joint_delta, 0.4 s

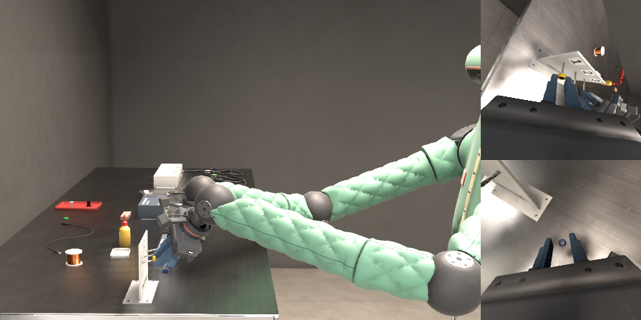R joints 66 -1 -56 66 -131 72 4, 972 268 28, 37 44 -81, 76 -65 -1, 32. L joints 61 60 -52 91 -103 55 -128, 945 460 101, 64 -33 -69, 25 -76 60, 15. Torso joints 584. Camera 636 1882 555, 9 -98 -15, -100 -9 1

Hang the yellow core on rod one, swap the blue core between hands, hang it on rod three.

R496498497493497491497500 L505482498471499499484485
